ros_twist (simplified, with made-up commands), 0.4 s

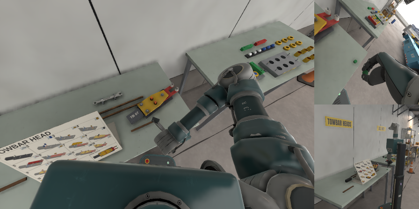R 263 -100 106, 0 0 -100, 62 -79 0, 8, tips 15 34 124, 24 54 125, 6 59 125, -10 43 56, -22 42 51. Base. Head 4 62. Camera 116 2 733, 46 3 -89, 7 -100 0

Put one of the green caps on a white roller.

twist: {linear: {x: 0.226, y: 0.014, z: 0.001}, angular: {x: 0.00, y: 0.00, z: 0.03}}
gripper: {position: 0.000}
thumb: {thumb_x: 0.000, thumb_y: 0.000, thumb_z: 0.000}
index: {index_x: 0.000, index_y: 0.000, index_z: 0.000}
middle: {middle_x: 0.000, middle_y: 0.000, middle_z: 0.000}
ring: {ring_x: 0.000, ring_y: 0.000, ring_z: 0.000}
little: {little_x: 0.000, little_y: 0.000, little_z: 0.000}
cmd_vel: {linear: {x: 0.000, y: 0.000}, angular: {z: 0.000}}
head: {pan: 0.00, tilt: 0.00}
